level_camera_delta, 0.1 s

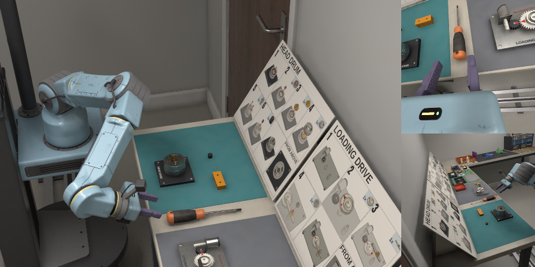R -133 1137 1187, 86 47 19, 21 0 -98, 52. Base. Camera 2006, -1 60 80, 100 2 0

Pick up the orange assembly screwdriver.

R508505503500500500500 B500500500
